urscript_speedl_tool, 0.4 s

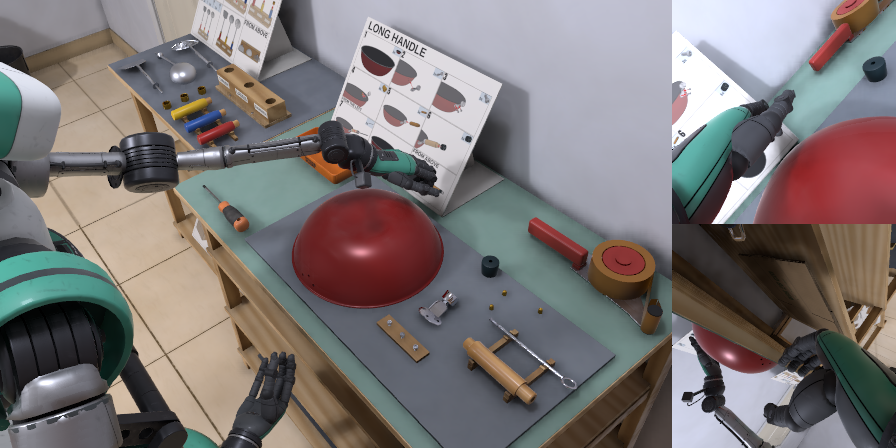R -174 949 670, 25 -64 72, 21 77 61, 50, tips 15 14 124, 21 79 126, 4 79 125, -12 80 122, -28 82 109. L 74 871 995, 17 98 4, -94 17 -28, 0, tips 65 -95 80, 23 -81 105, 5 -84 111, -13 -79 106, -32 -68 91. Base. Camera 952, -5 68 73, 100 8 0

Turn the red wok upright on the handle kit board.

speedl(in_tool([-0.016, -0.004, -0.011, 0.00, -0.02, 0.01]), a=5) # right
rq_move(121) # right
set_thumb([0.000, 0.000, 0.000]) # right
set_index([0.000, 0.000, 0.000]) # right
set_middle([0.000, 0.000, 0.000]) # right
set_ring([0.000, 0.000, 0.000]) # right
set_little([0.000, 0.000, 0.000]) # right
speedl(in_tool([0.019, 0.068, 0.040, 0.00, -0.01, -0.01]), a=5) # left
rq_move(255) # left
set_thumb([0.000, 0.000, 0.000]) # left
set_index([0.000, 0.000, 0.000]) # left
set_middle([0.000, 0.000, 0.000]) # left
set_ring([0.000, 0.000, 0.000]) # left
set_little([0.000, 0.000, 0.000]) # left
set_base([0.000, 0.000, 0.000])
